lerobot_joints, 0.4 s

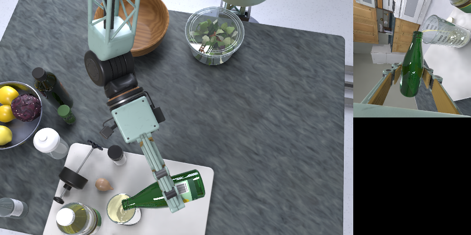R joints 23 53 105 108 56 117, 982 -108 186, 72 56 -42, -36 -21 -91, 65. Torso joints 241. Camera 1081 -74 979, -35 -7 -94, -18 98 -1
{"j1.pos": 22.7, "j2.pos": 53.0, "j3.pos": 104.5, "j4.pos": 108.1, "j5.pos": 56.2, "j6.pos": 116.9, "grip.pos": 37, "t1.pos": 241.4}

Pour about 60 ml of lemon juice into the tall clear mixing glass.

{"j1.pos": 21.4, "j2.pos": 52.6, "j3.pos": 107.2, "j4.pos": 115.1, "j5.pos": 53.2, "j6.pos": 102.0, "grip.pos": 32, "t1.pos": 241.5}
